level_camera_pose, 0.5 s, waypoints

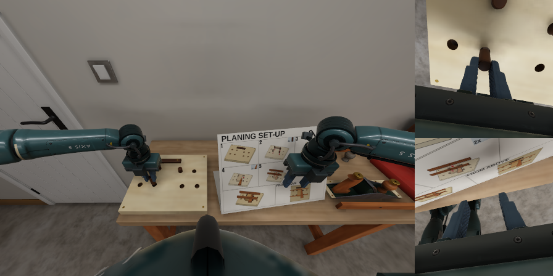R 281 402 239, 0 100 1, 100 0 -1, 45. L -221 471 303, -1 100 0, 100 1 1, 17. Base. Head 0 41. Camera 555, 0 66 75, 100 0 0
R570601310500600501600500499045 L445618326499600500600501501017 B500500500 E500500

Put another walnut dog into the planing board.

L445621326499600500600501501000
